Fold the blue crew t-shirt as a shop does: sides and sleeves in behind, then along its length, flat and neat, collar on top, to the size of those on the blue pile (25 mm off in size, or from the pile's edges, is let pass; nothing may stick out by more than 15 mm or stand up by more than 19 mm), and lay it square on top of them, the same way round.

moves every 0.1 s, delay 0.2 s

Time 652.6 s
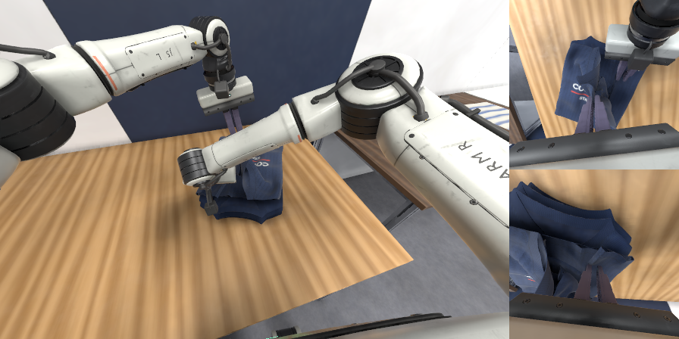C545 R476614352497581559400500495012e545526309 L494581362514598510406517470005e439523295 E492545

hold
R501501500
R503500500
R504500501
R504500501500499501500
R503498499
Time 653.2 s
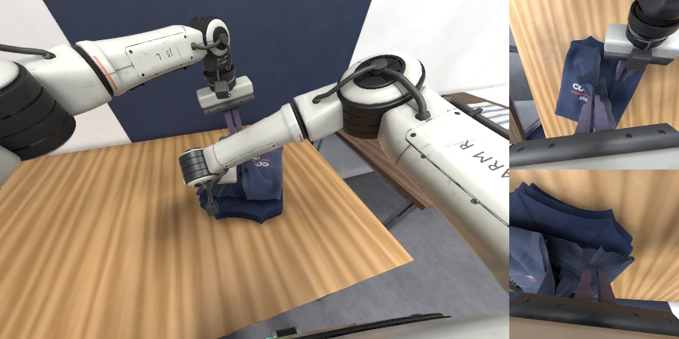C545 R477614352497581559400500495012e545525310 L494581362514598511406517470005e439523295 E492545

R502496498500500500500
R501492497
R501488495500501500500
R501487494501503500500
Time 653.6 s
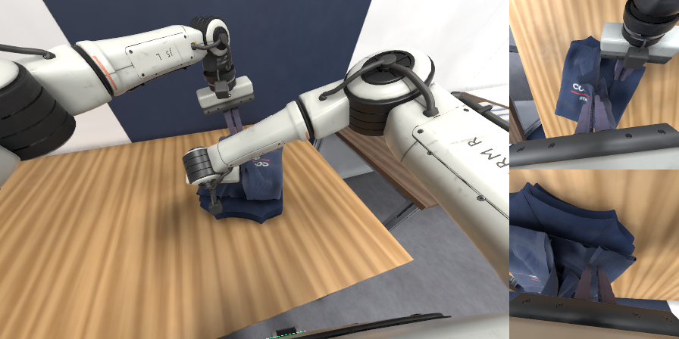C545 R478612351496581559400500494012e547524310 L494581362514598510406517470005e440523295 E492545

R501488494502505500500
R498490493503506500500
R496492492503506500500
R495493492502506499500
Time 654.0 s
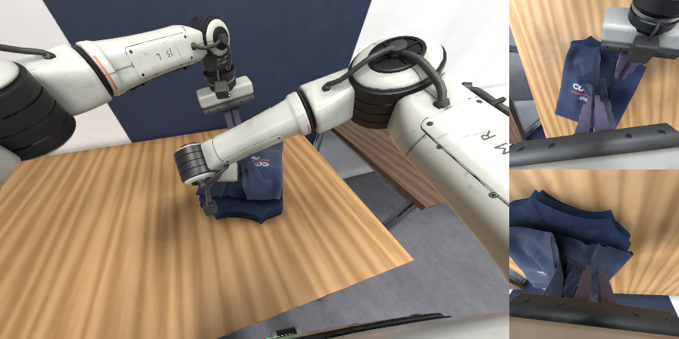C545 R478607348500579561400499501012e545521309 L494581362514598510406517470005e439523295 E492545

R496493492502506499500
R495494493502506500500
R496496494502504500500
R498498496501502500500
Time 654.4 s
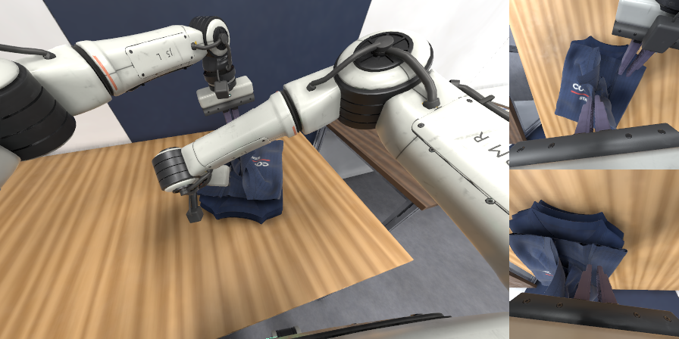C545 R476604345506577563400500510012e539520306 L494581362514598510406517470005e440523295 E492545

hold
hold
hold
R501498495499500500540
R503496490498500500540
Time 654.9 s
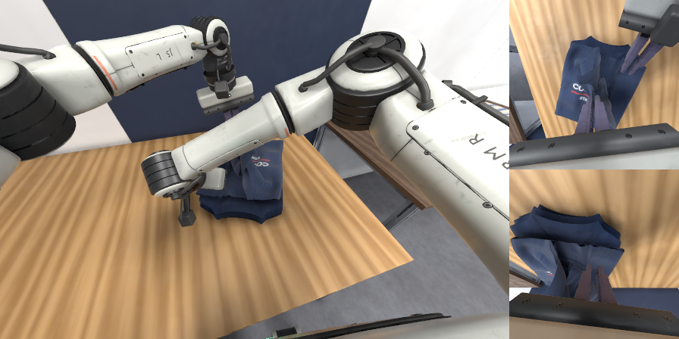C545 R475603344507577564401500512012e538520306 L494581362514598510406517470005e439523295 E492545

R504494487497500500540
R505493484496500501540
R507492482496501501540
R508491481496501500540
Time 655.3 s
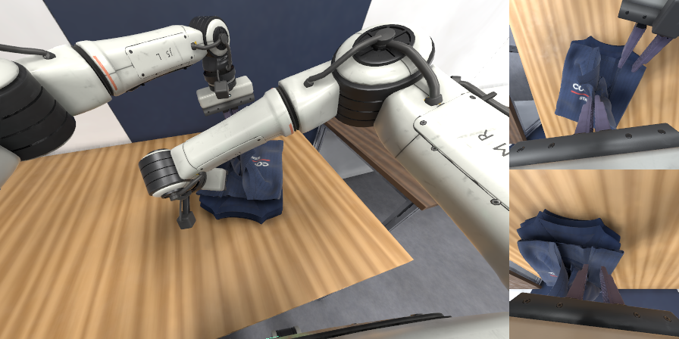C545 R476601339507579561401500512050e540517306 L494581362514598510406517470005e439523295 E492545

R509491480495500500522
R510491480494500500500
R512492480494500500500
R514492480494500500500
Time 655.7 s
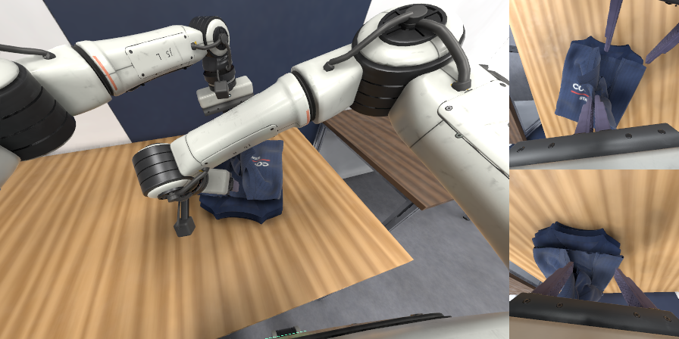C545 R480597330506583556401500512100e545514306 L494581362514598510406517470005e439523295 E492545

R518492479494501501500
R523492480494501501500
R528493481493500500500 L498501498500501500500
R532493483493500500500 L496502497500502501500
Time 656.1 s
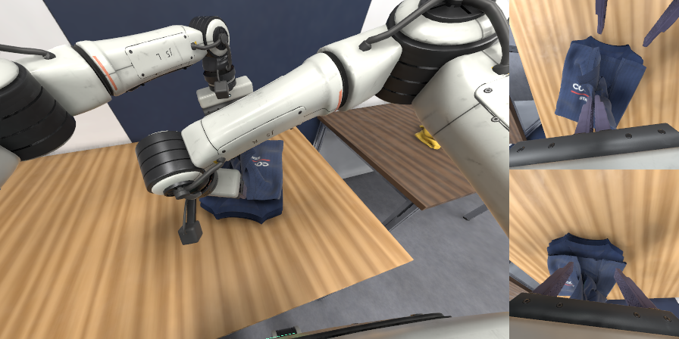C545 R487594321505588548401499512100e554511307 L494581362514598510406517470005e439523295 E492545

R533492487493500500500e536494499 L494504496499502501500
R532493491493500500500e537494497 L493504495499503501500
R530493496493500501500 L492505494500504501500
R527491502494500501500 L491506494500504501500
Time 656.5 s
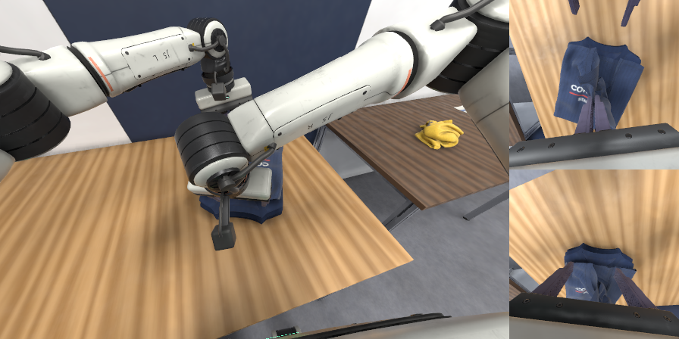C545 R501590314504592539401500512100e570508307 L492582361514599509405516472005e436523295 E492545

R525491506494500501500 L490507493499504501500
R524492508494500502500 L489508492499504501500
R523492509494500502500 L489509492500505501500
R522492510495500502500 L488510492500506502500
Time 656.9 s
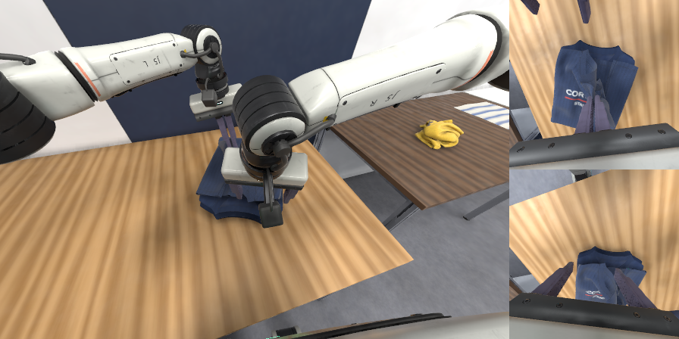C545 R513586315502595530401498512100e587509304 L488585358513599508403514479005e431524294 E492545

R520492511496500501500 L487511491500506501500
R518493512496500501500 L488513491500506501500
R516493513496500501500 L488513491500505501500
R515493513496500501500 L488514492500505501500
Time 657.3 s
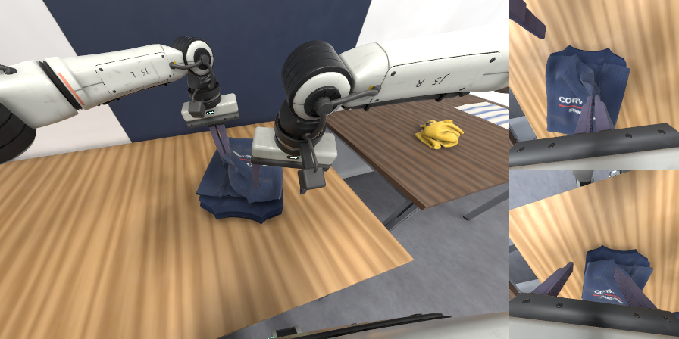C545 R522583320498597523401496511100e599512300 L482590354512599508402513487005e423526293 E492545

R512494512497500501500 L488514492500506500500
R509496510498500501500 L489515492500506500500
R506498506 L489515492501506500500
L490515493501506500500
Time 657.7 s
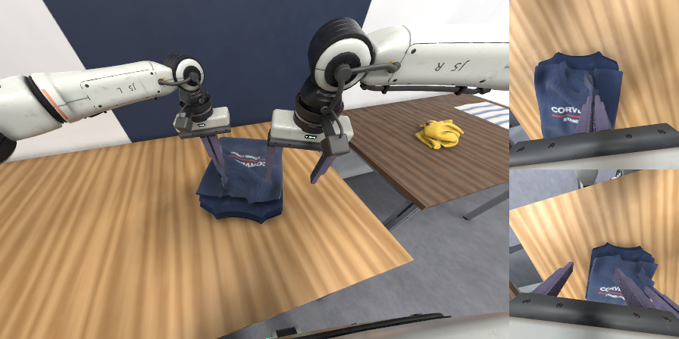C545 R528580325496598517401494511100e605514298 L477596351511599507401512496005e417529291 E492545

L491515493499505500500
L491514494497504499500
L492513495497504498500
L493513495497504498500
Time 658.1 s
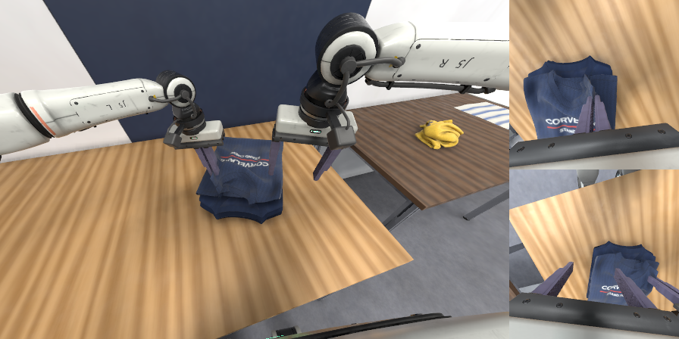C545 R530580326496598517401494512100e605515298 L473603348512599506401512504005e412532289 E492545

L494512495497503498500
L494511496498503498500
L495510497498503499500
L496509497498503499500
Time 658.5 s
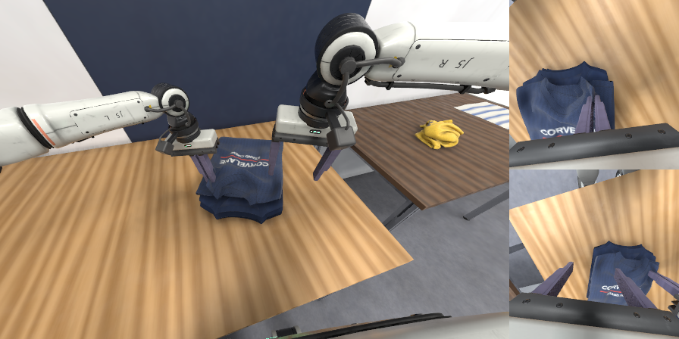C545 R530580326496598517401494512100e605515298 L469608345516599501402515509005e409536288 E492545

L498508497
L498506498499501499500
hold
hold
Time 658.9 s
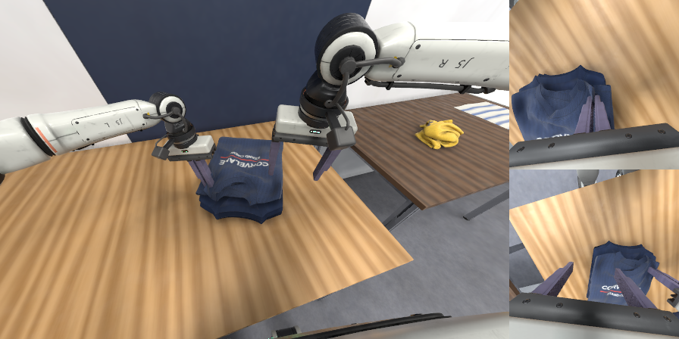C545 R530580326496598517401494512100e605515298 L468612344517599498402517512005e409538288 E492545

hold
hold
R495502501499500501460
R490504501499500501460
R487507501498500501460
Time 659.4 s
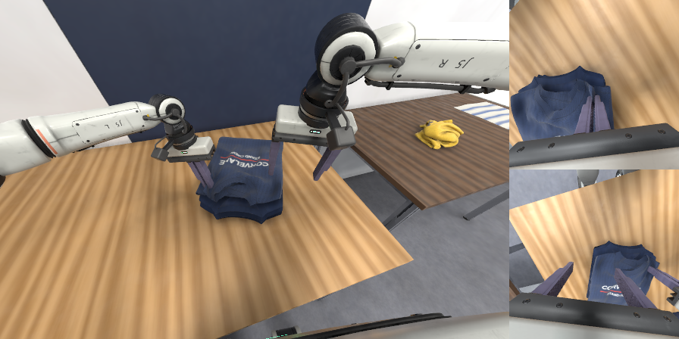C545 R529580326496598517401494512100e605515298 L468613344517598497402518512005e409538288 E492545

R485508501498500502460e489500506
R483510502497500502460 Le500497500
R482511502497500502460
R482514501497499503460
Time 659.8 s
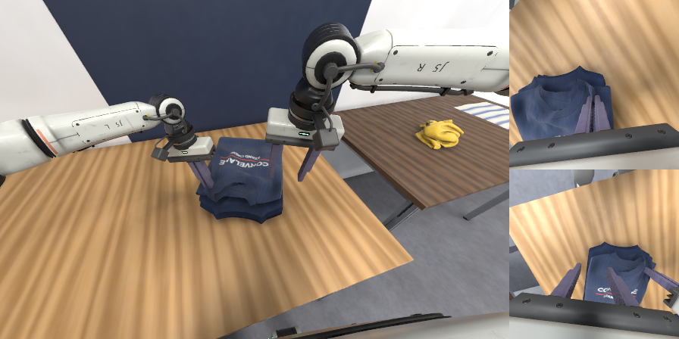C545 R523583327494599514401492512060e600515301 L468613344517598497402518512005e409538288 E492545

R482515502497499503466
R483516502497500503500
R483517502497500503500
R485518502496500503500
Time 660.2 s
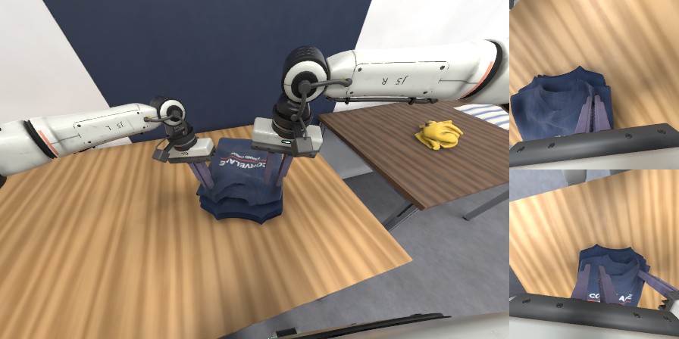C545 R515590328490599509401489512020e594520305 L468614344517598497402518512005e409538288 E492545

R486519502496500503500
R488519502498500503500
R490519501499499503500
R492518501499500503500
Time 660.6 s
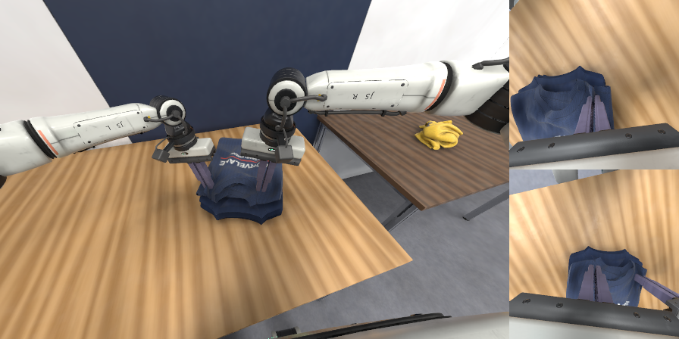C545 R509598328486599503402486512004e590525308 L468613344517598497402518512005e409538288 E492545

R493518501500500503500
R494517501501500503500
R496516501
R497513501500500502500
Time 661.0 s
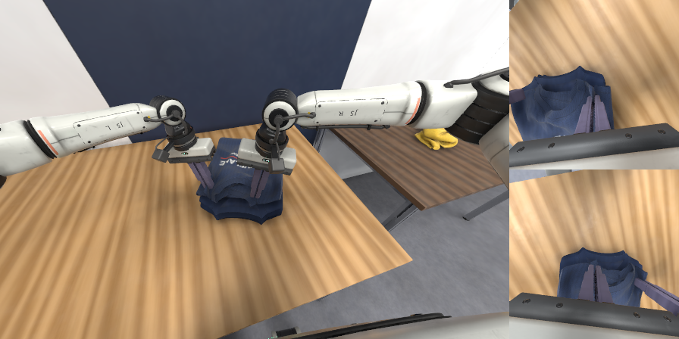C545 R505607329482598502402482512004e589530309 L468613344517598497402518512005e409538288 E492545

R498511500
R499506501
hold
hold
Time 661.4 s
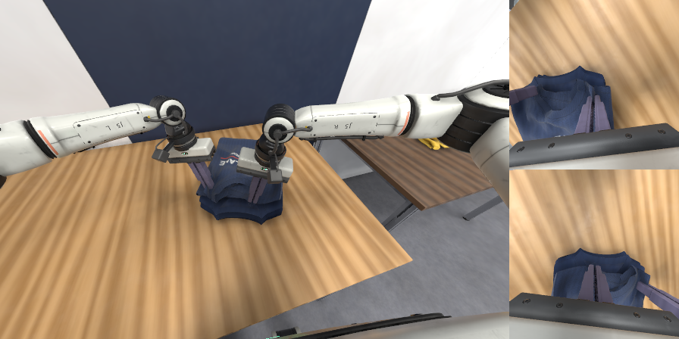C545 R504612329479598502403479512004e589533309 L468613344517598497402518512005e409538288 E492545

hold
R500501500
R500503500
R500506500
R500507500
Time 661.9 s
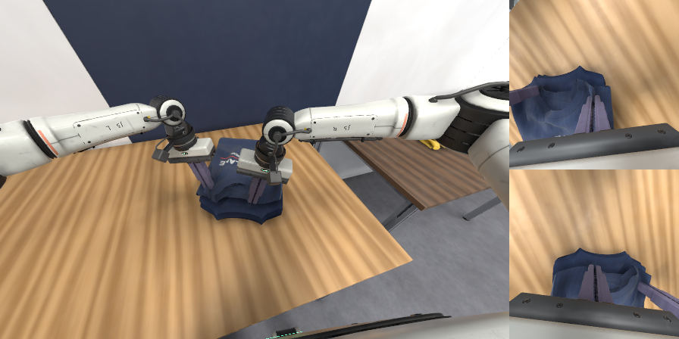C545 R504613329479598502403479512004e589534309 L468613344517598497402518512005e409538288 E492545

R500507500
R500507500
R500506499501500500500
R500505499
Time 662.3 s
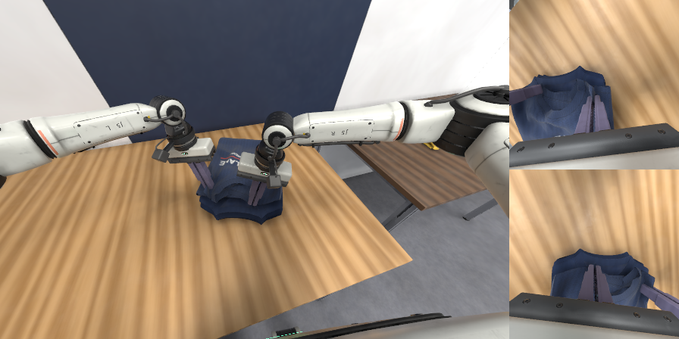C545 R504616329479598502403479512004e589535309 L468613344517598497402518512005e409538288 E492545

hold
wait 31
R502502499
R503502499
R504502498
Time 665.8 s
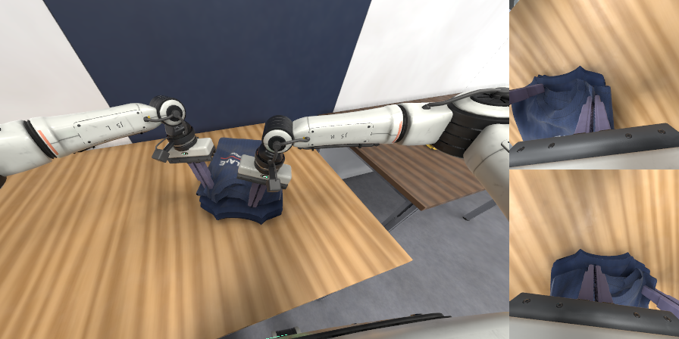C545 R504617329479598503403479512004e589535309 L468613344517598498402518512005e409538288 E492545

R505501497499500500500
R506501496
R506502496
R506502497
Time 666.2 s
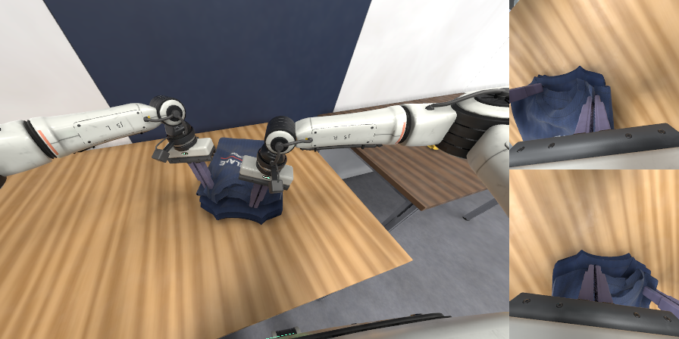C545 R505617328479598503403479512004e591536309 L468613344517598497402518512005e409538288 E492545

R507502496
R506502496
R505502497
R505502497
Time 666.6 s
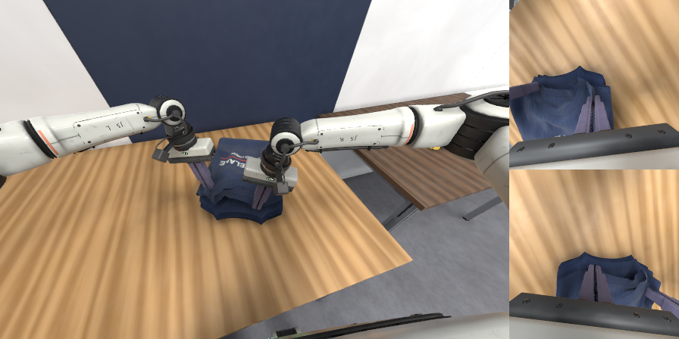C545 R508617327479598503403479512004e594536308 L468613344517598497402518512005e409538288 E492545

R504502497
R503502498
hold
hold
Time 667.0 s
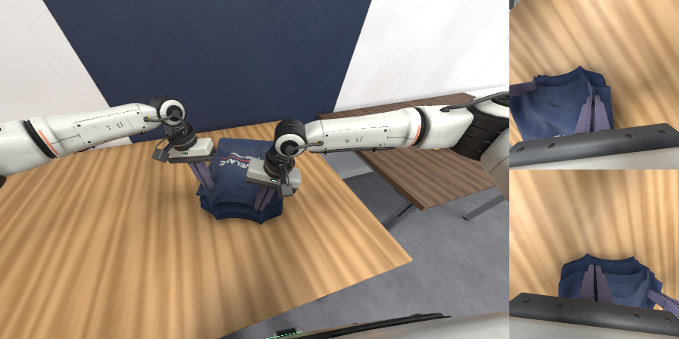C545 R509617326479598503403479512004e595535307 L468613344517598497402518512005e409538288 E492545

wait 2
L497499501500500500535
L493498502
L490497502
L490497501
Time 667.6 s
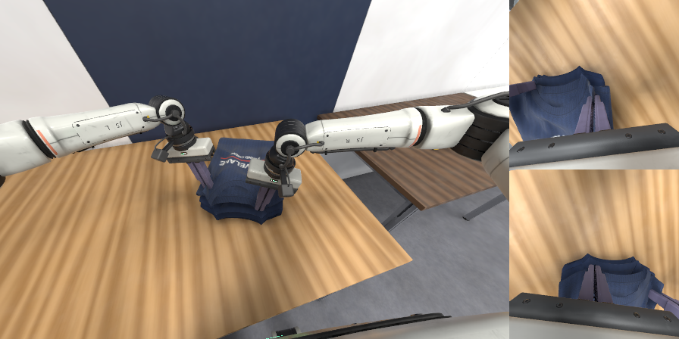C545 R509617326479598503403479512004e595535307 L466613345517598497402518512005e408538288 E492545

L494498501
hold
hold
hold
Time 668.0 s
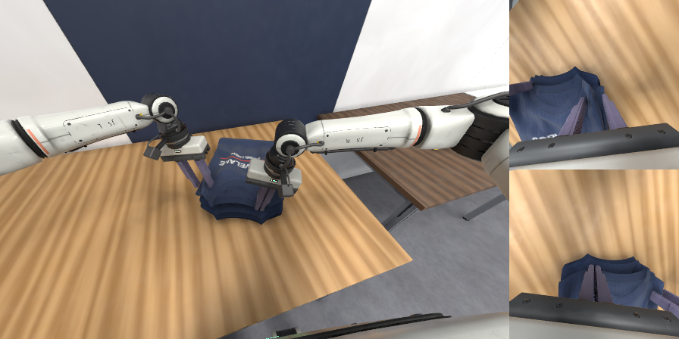C545 R509617326479598503403479512004e595535307 L463612345518598497402518512040e407538287 E492545

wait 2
L499501500501500503500
L498501500501500505500
L498501500501501506500
L496501501501500506500
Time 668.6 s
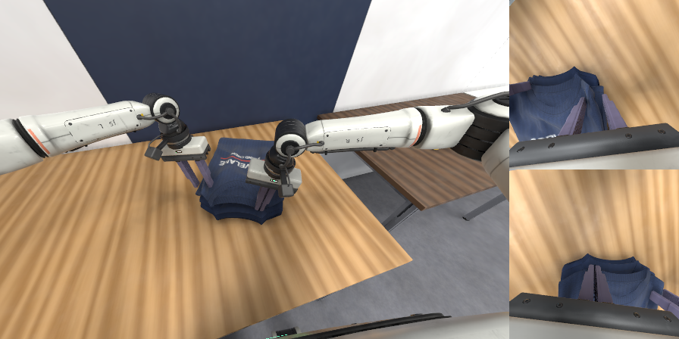C545 R509617326479598503403479512004e595535307 L463612345514599498402514512040e407537287 E492545

L495501500501500506500
L494501500500500505500
L493501501500500504500
L492501501
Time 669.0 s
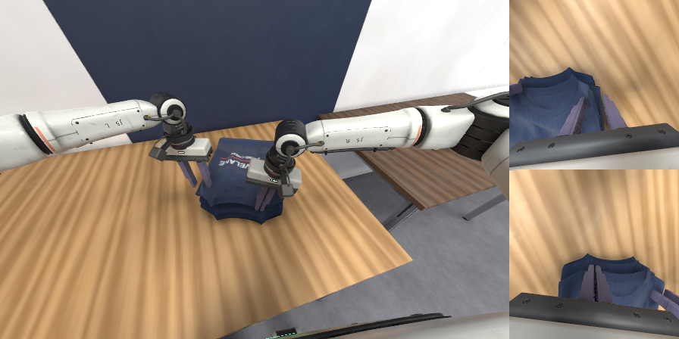C545 R509617326479598503403479512004e595535307 L461613345505600500401505512040e409536288 E492545

L490501501500500502500
L488501501500500502500
L488501502500500502500
L488500502500500502500
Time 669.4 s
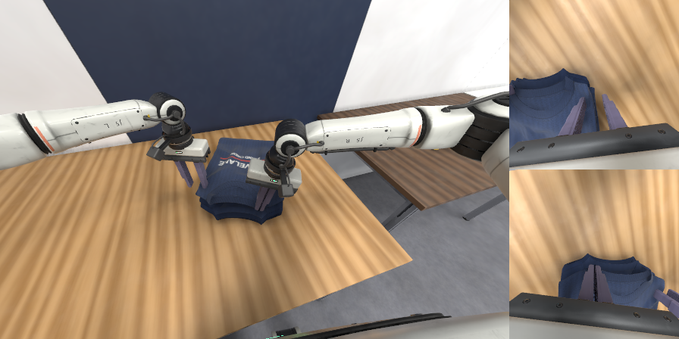C545 R509617326479598503403479512004e595535307 L457613345502600500401502512040e408535288 E492545

L489499502
L490498502501500501500
L491496502
L492493502
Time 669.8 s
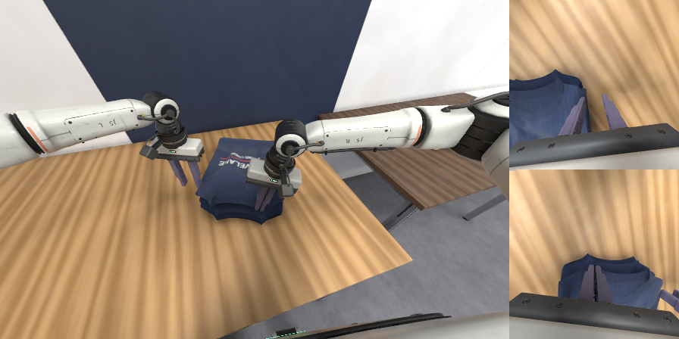C545 R509617326479598503403479512004e595535307 L452613346500600500401500513040e407535287 E492545

L492492502
L493493501
L496495501
hold
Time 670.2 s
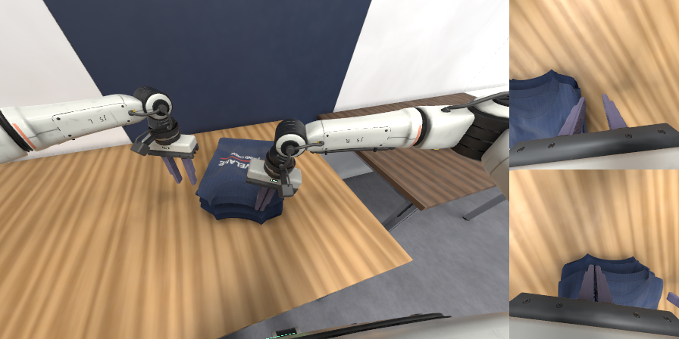C545 R509617326479598503403479512004e595535307 L448610347500600501401499512040e405534286 E492545

hold
hold
R501498500499500500540 L501497501500497500520
R501494500499500500540 L501494503500494500500
R501491501499500500540 L501491504501492500500
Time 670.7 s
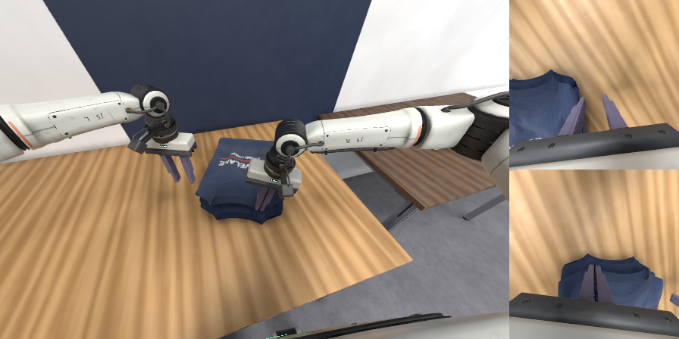C545 R509617326479598503403479512004e595535307 L448609347499600501401499512040e405533286 E492545

R501490501500500499540e500490499 L501491504501491499500
R501489501500501499540 L501490504501490499500e503492501
R501488501500502500535 L501489504500489499500e504489501
R503487503499507500500 L502488505501488500500e503494501
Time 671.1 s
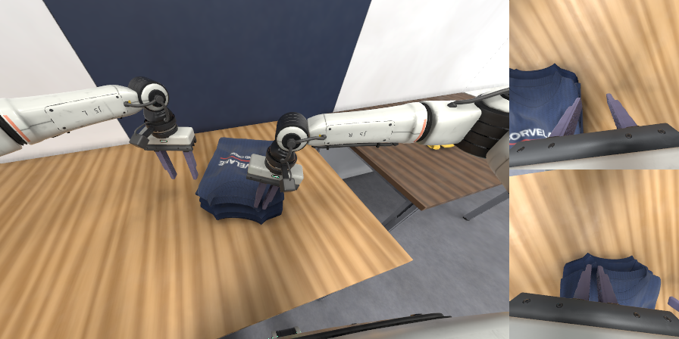C545 R510612326480598502403480512036e595531307 L448604349500600502400500499060e406530286 E492545

R506487504499512500500 L502489505501488500500e503496501
R508486505499515499500 L502489505501487499500
R511485506499516499500 L502489505501486499500
R513483508499516500500 L502489506501486499500
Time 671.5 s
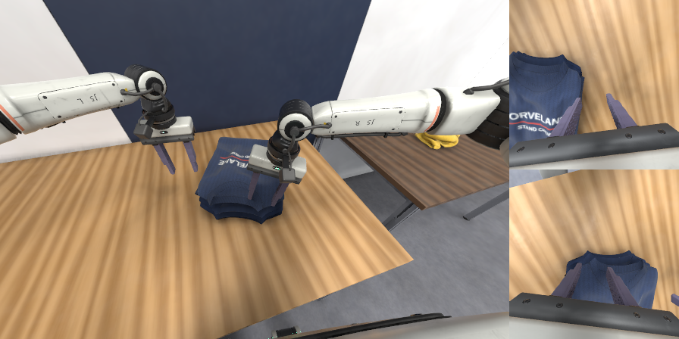C545 R512606327480598504405480525060e597528306 L449599351500600503402501481060e407527286 E492545

R516483509499517500500 L502489506501485499500
R517484510499518499500 L502490506501485498500
R518484511498518499500 L502491506500485497500
R517485512499518499500 L502491507500484497500
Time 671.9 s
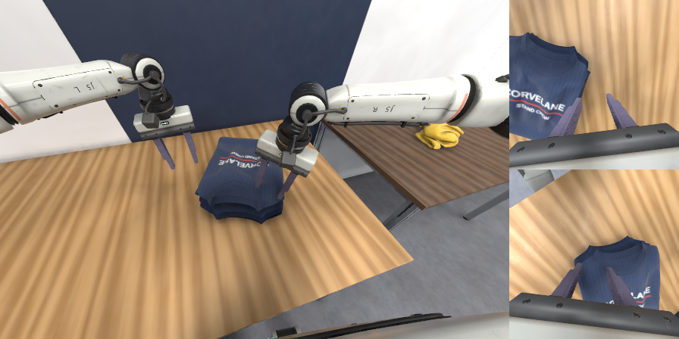C545 R518599331482598507415481549060e601524303 L450594353501600505409503459060e409525287 E492545

R516487512499518499500 L502491507500484497500
R514488512499518500500 L502491506500485496500
R512489511498518501500 L502492506499484496500
R511490511498518502500 L502492507499484497500
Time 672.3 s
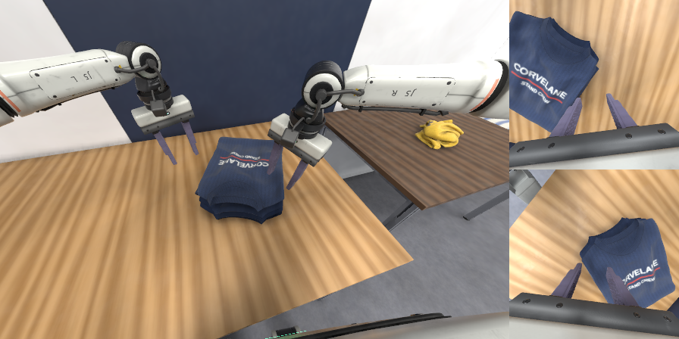C545 R525593336485598510432483571060e605522300 L451590356505600505422507438060e410524287 E492545

R511490512499517502500 L502492507500485497500
R510491512499517502500 L502493506500485497500
R509492512499517502500 L502494506500485497500
R509493513499516501500e500494498 L503494506500486497500
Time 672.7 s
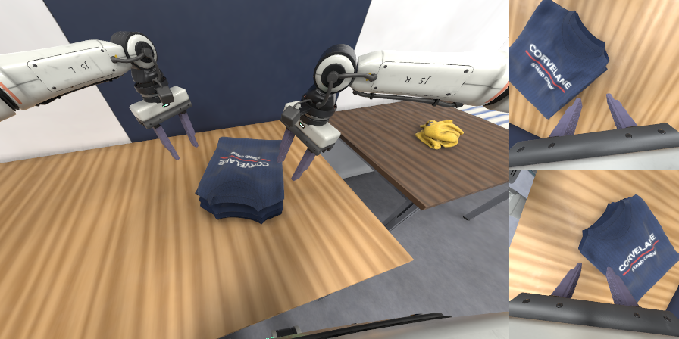C545 R530588341485598511454483587060e607521298 L452587359509599506440510421060e412524288 E492545

R508493513499516501500 L502494506500487497500
R507494512499515502500 L501495506500487497500
R507495512499514502500 L501497505500487497500
R506496511499513501500 L502497505500488497500
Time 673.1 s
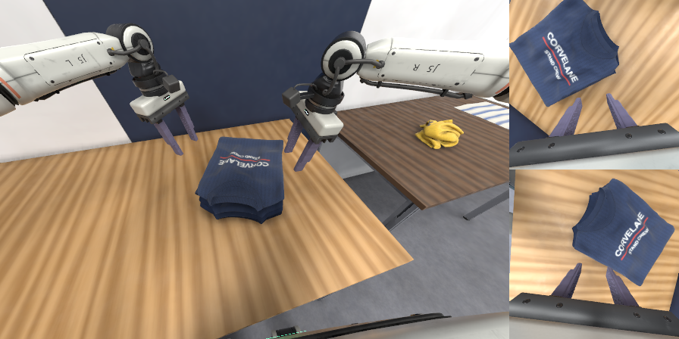C545 R534585347486598513478484596060e607519298 L453584362512599508459512410060e413523288 E492545

R505496510499513501500 L501498504500489497500
R504497510499512501500 L501498504500491498500
R504498510500510501500 L501499504500491498500
R503498509500509501500 L502499504500492498500
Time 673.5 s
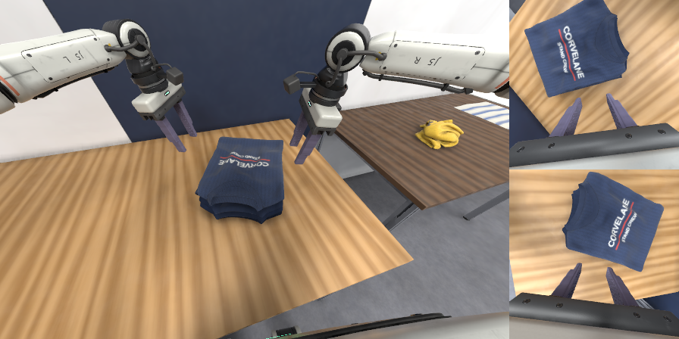C545 R537583351486598514499486599060e607518298 L453583364515598510476514404060e413523288 E492545

R502498507500508501500 L501499503500493499500
R501499504500505500500
L500500500500499500500
R500500500500500500500
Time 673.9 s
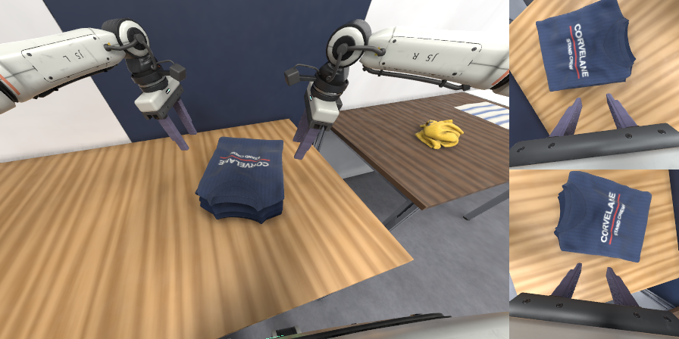C545 R538582355487598515512486598060e606518298 L454582365516598512488514402060e414523289 E492545

hold
R500501501500500500460
R498502506
R496504511499500499500
R494506516498500498500
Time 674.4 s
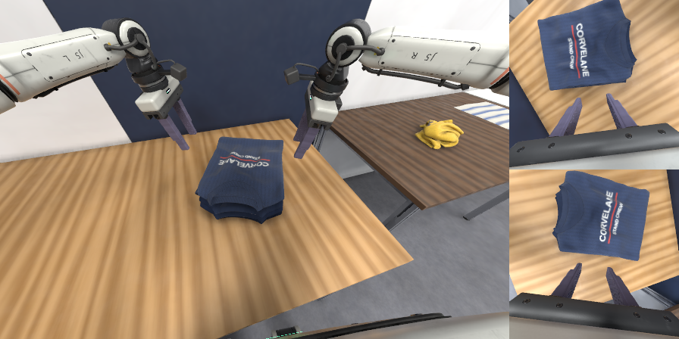C545 R538582356487598515513486598060e605518299 L454582365516598512488514402060e414523289 E492545

R493509519498500498500
R493511520498500497500
R493513521498500497500
R492515521498500497500
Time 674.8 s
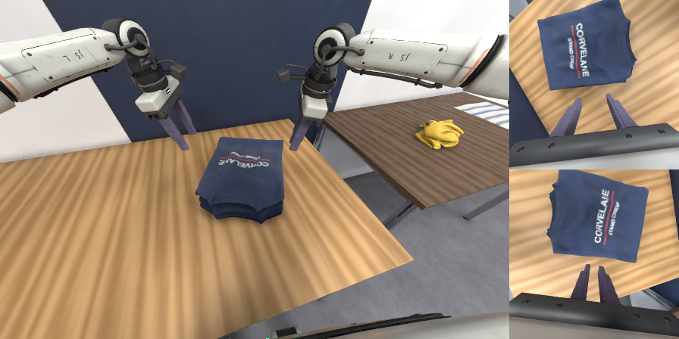C545 R535585363490599512512489599020e596520304 L454582365516598512488514402060e414523289 E492545

R492517521498500497500
R493519519498500497500
R494520517499500497500
R495519514499500497500
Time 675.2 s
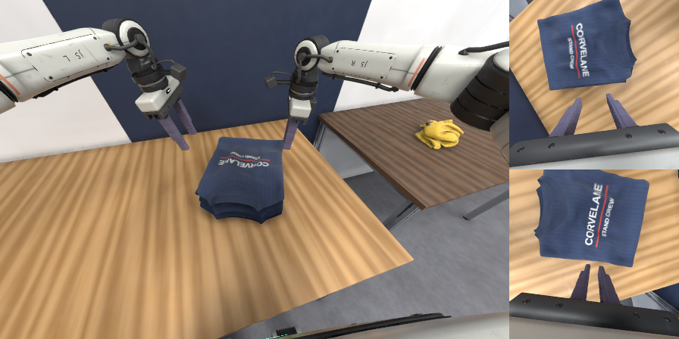C545 R532592372495600507512493599020e582525310 L454582365516598512488514402060e414523289 E492545

R496519512499500498500
R497519509
R498518507
R499516505
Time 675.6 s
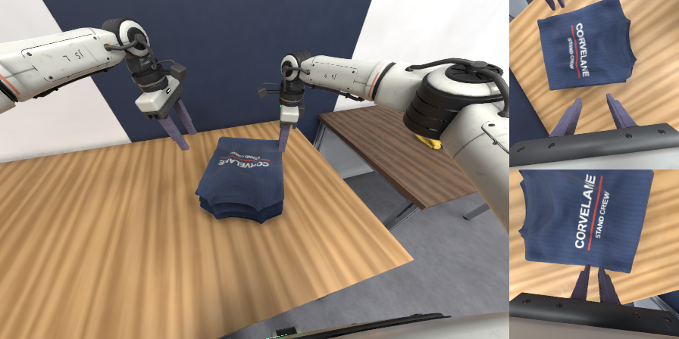C545 R530601378498600505511496599020e573530312 L454582365516598512488514402060e414523289 E492545

R498513503
R499507502
R500502501
hold
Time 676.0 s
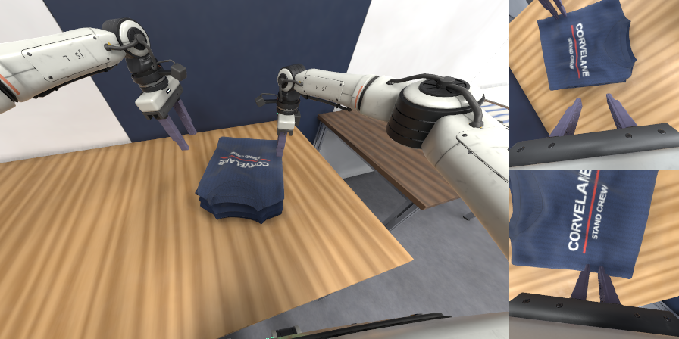C545 R529608380498600505511495599020e571534313 L454582365516598512488514402060e414523289 E492545

hold
R500500500500501499500
R500502500
R500504500
R500505500
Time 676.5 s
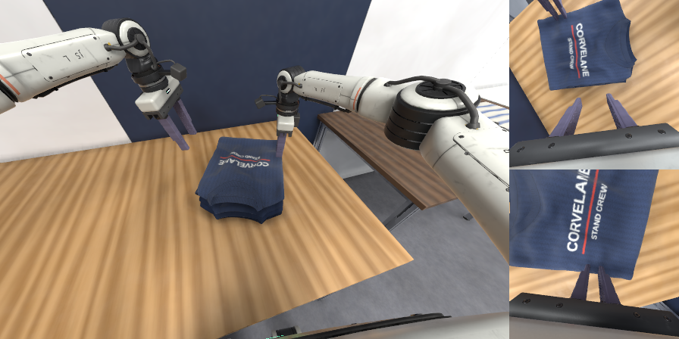C545 R529608380499600505512495599020e570534313 L454582365516598512488514402060e414523289 E492545

R500505500
R500506500
R500506500
R499505501
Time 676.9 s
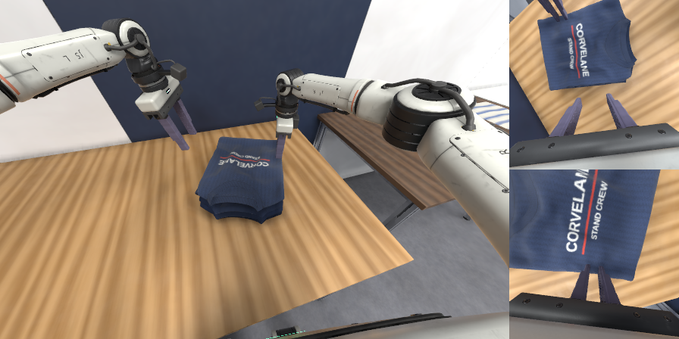C545 R529610380499600505512495599020e570535313 L454582365516598512488514402060e414523289 E492545

R499505501
R500504500
R500503500
R500503500
